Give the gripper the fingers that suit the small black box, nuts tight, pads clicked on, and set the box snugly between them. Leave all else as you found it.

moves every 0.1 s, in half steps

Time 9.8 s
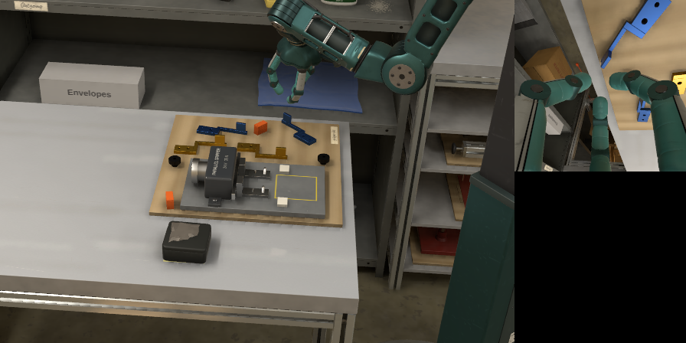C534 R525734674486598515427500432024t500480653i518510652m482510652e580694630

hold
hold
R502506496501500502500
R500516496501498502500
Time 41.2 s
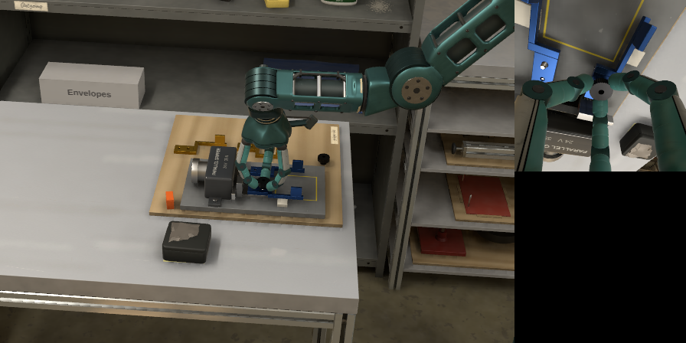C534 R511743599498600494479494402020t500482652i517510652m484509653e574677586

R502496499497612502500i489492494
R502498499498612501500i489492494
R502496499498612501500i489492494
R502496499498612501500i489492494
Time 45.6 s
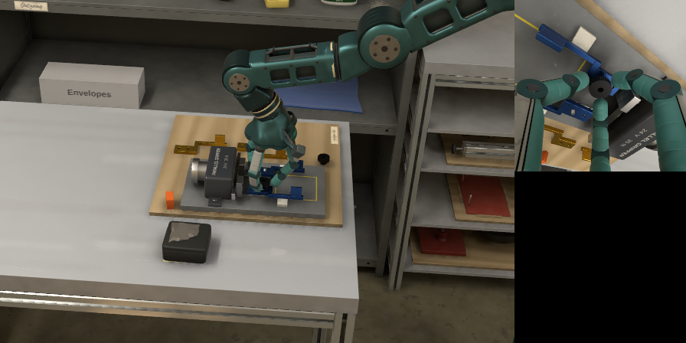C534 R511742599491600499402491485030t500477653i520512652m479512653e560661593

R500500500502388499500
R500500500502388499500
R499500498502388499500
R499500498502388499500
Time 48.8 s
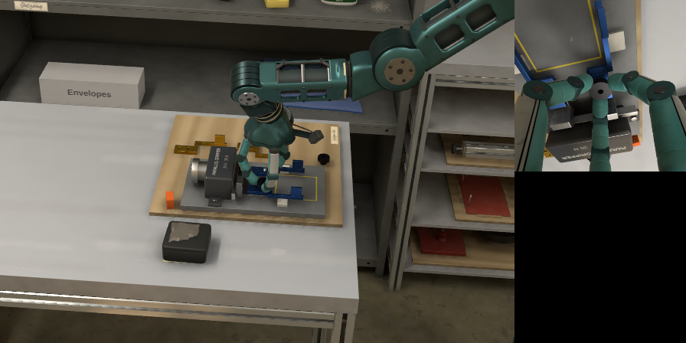C534 R511742599493600496422492438020t500482652i516509652m484509652e566669588

R500498500498612501500
R500498500498612501500
R500498500500612500500
R500498500500614500500
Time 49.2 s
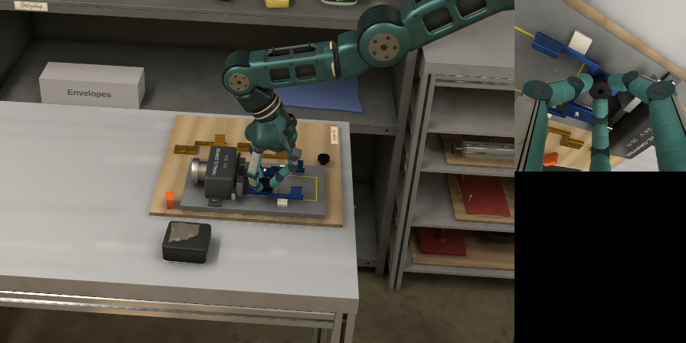C534 R511742599492600502401492514020t500482652i516509652m484509652e560660593

R500498500500614500500
R498498501498614501500
R498500501498612501500
R498500501497612499500
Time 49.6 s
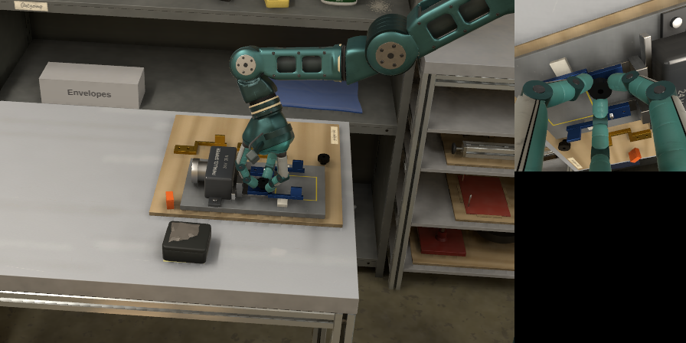C534 R511743599495600507436492576020t500482652i516509652m484509652e565666597

R499498503497612499500
R499500503498614501500
R499500503498614501500
R501498502497614502500
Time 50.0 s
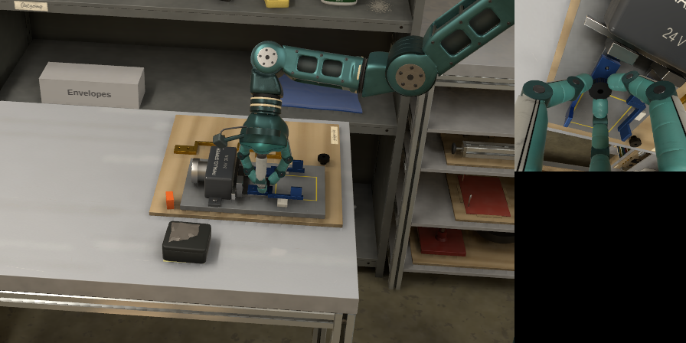C534 R511742599503600506522494597020t500482652i516509652m484509652e576677598

R501500502498612504500
R501500502499612503500
R501500502499612503500
R501500502501614502500
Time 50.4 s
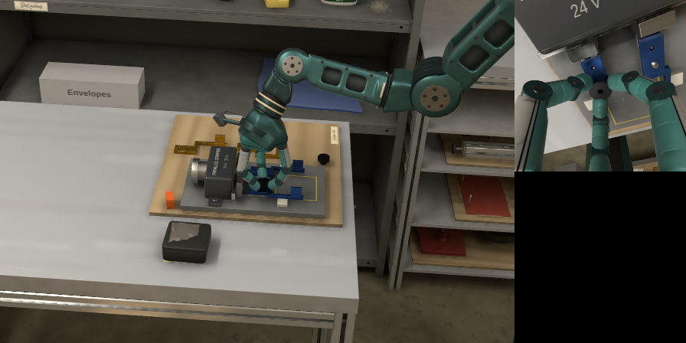C534 R511743599504600501587496550020t500482652i516509652m484509652e587686595

R501498502501606502500
R500498500501566502500
R500498500501524502500i490493494m511493494
R500498500501504502500i490492494m511493494
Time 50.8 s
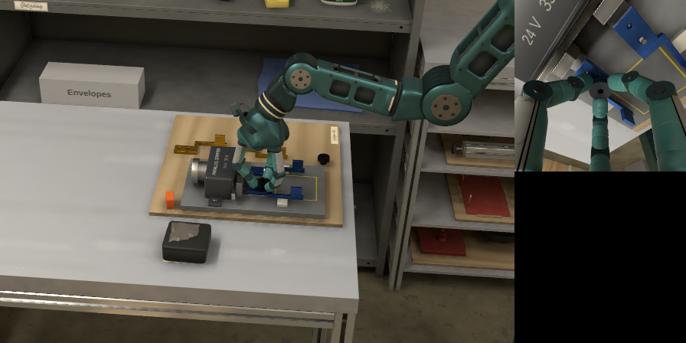C534 R511742599504600500599496512020t500482652i516509652m484509652e591688592

Ri490492494m511492494
Rt500508497i492494496m508494496
R500498500500490500500t500503499i497498499m503498499
R500498500500474500500t500499500i501500500m499500500
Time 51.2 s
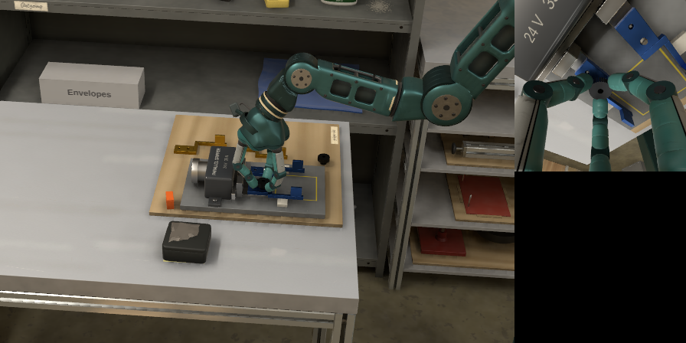C534 R511742599503600500599497517022t500481653i517510652m483510653e591688592

R501498502501440497500t500499500m499501500
R503498501501408497500t500498500i501501500m499501500
R500500500501392497500t500498500i502501500m498501500
R500502500502388499500t500499499
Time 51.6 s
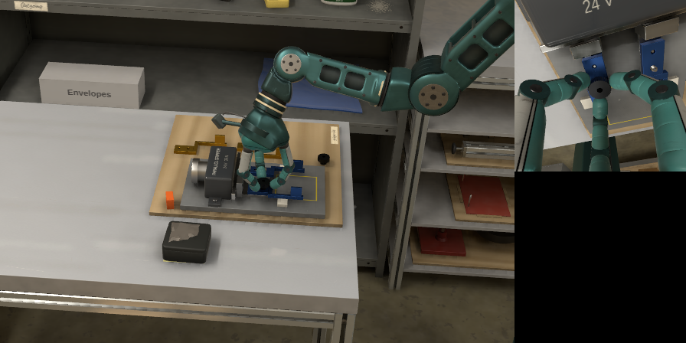C534 R511742599504600504567495574026t500478653i518511652m482511653e586685595

R500500500502386499500t500499499
R502498499502388499500
R500498500502388499500
R500500500502388499500t500499500
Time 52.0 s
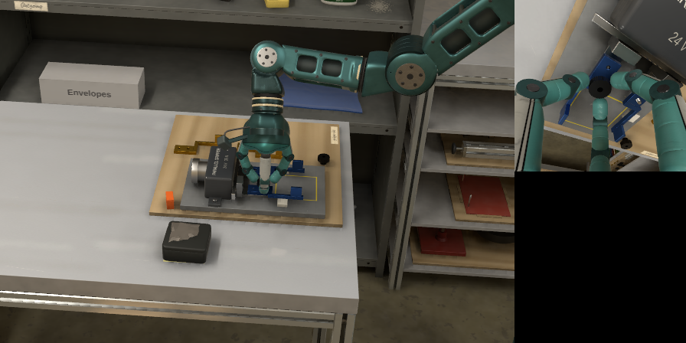C534 R511742599500600507502493600028t500477652i519511652m481511653e575677598

R500498500502388499500i501500500m499500500
R500498500502388499500
R500498500500388500500
R500500500501388502500
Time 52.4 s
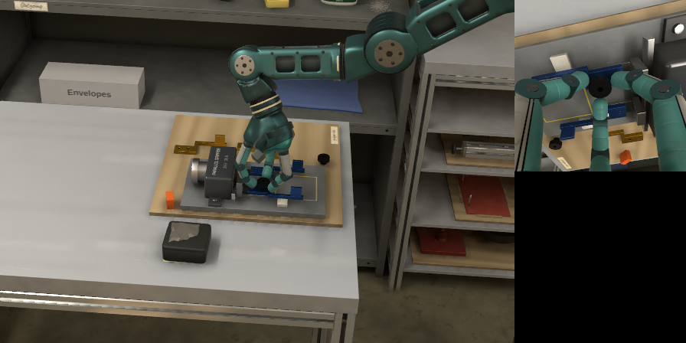C534 R511742599494600505422492562030t500477652i520511652m480511653e564666597

R500498500501388502500
R502498499500388500500
R500498500502388499500
R500500500502386499500
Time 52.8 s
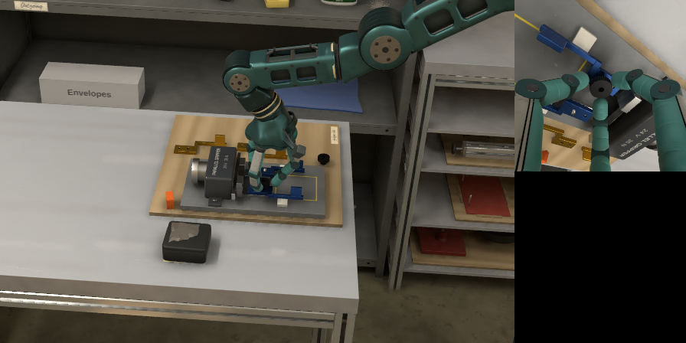C534 R511742599491600500400491495030t500477652i520511652m480512653e560661593

R497500499502388499500
R499502498502388499500
R500500500502388499500
R502500499502386499500
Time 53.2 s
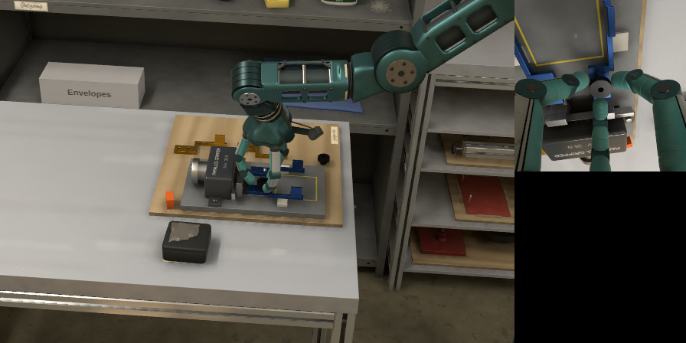C534 R511742599495600494436492424030t500477652i520511652m480512653e567670588

R500500500504388500500
R500502500504388500500
R502502499503388501500
R502500499503386501500
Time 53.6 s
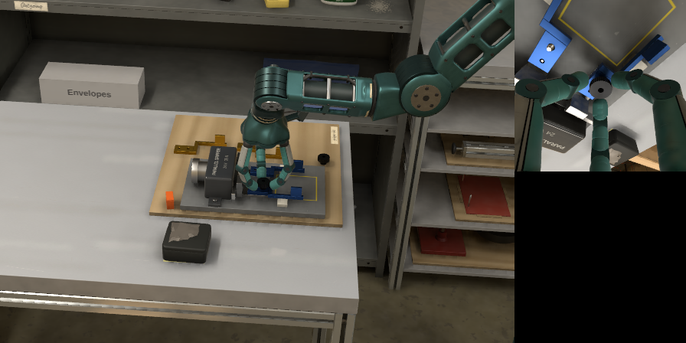C534 R511742599501600494522494403030t500477652i520511652m480512653e578680586

R502500499503388501500
R500500500501388502500
R500502500499388503500
R501502502500396504500
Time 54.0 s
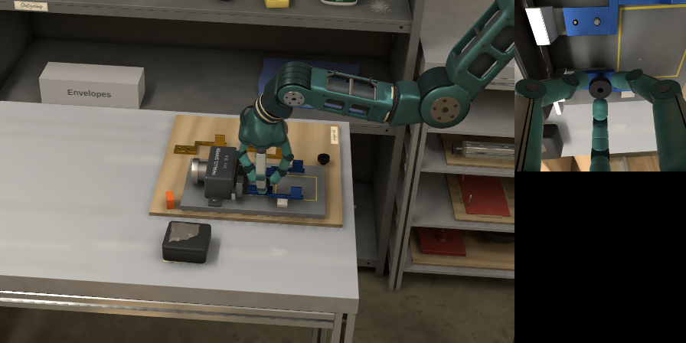C534 R511742599504600498586496449030t500477652i520511652m480512653e589687588

R501500502500434504500
hold
R500502500500496500500
R500502500
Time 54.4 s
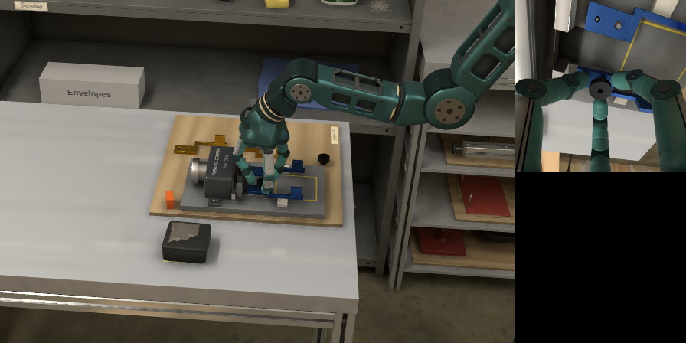C534 R511742599503600499595497468030t500477652i520511652m480512653e591689589

hold
Rt500502500i498499500m503498500
R501500502499502498500t500504500i496498500m505497500
R503500501499506498500
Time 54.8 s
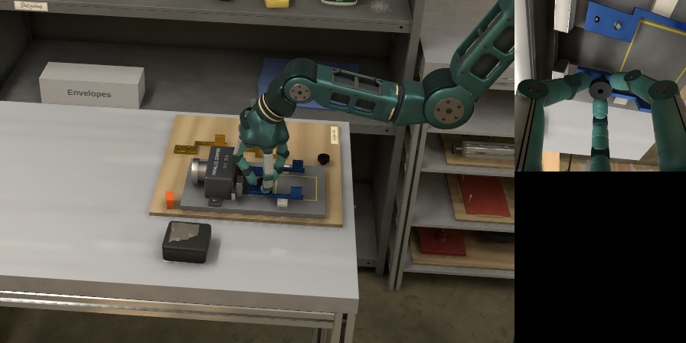C534 R511742599503600498594497467026t500478652i518511652m482510653e591688589

R500500500500510500500t500504500i496498500
R500500500500518500500t500499500i495497500m501500499
R500500500499554498500t500502499i496498498m505497497
R500500500499590498500t500505497i492496495m510494495
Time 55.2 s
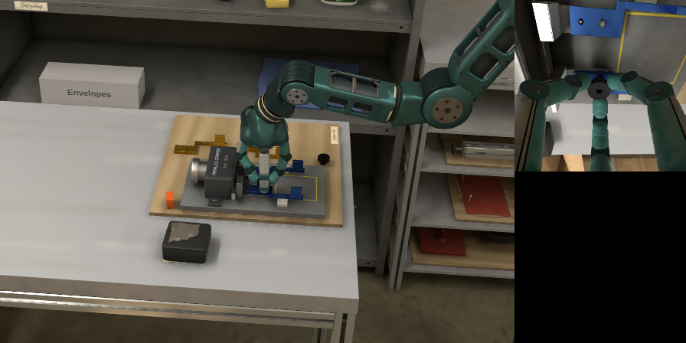C534 R511742599503600497586496449023t500479652i516509653m483510653e590688588

R499500498500608500500t500508497i492495495m512493495
R498500501499612498500t500509497i491495495m512493494
R498498501499614498500t500509497i490494495m513492494
R498498501499614498500t500509496i489493494m513492493
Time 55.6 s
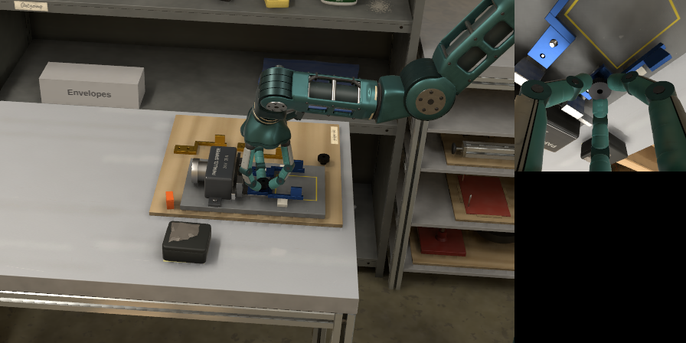C534 R511743599501600494523494403021t500481652i516509652m484509653e581682586

R500498500497614499500
R500498500497612499500m513492493
R500498500497614499500m513492493
R501498502498612501500
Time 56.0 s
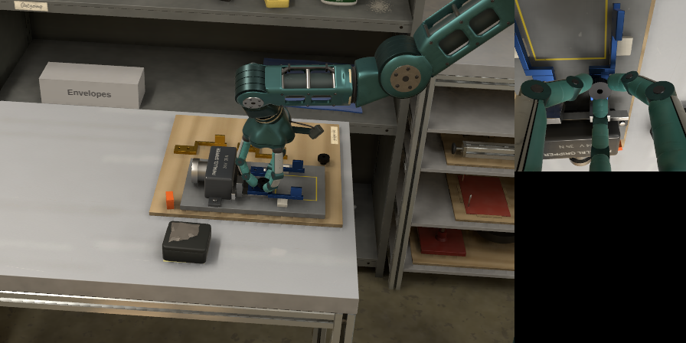C534 R511743599495600495445493417020t500481652i516509652m484509653e569672587

R501498502497614502500
R501498502497614502500
R501498502498614501500
R500498500497614499500
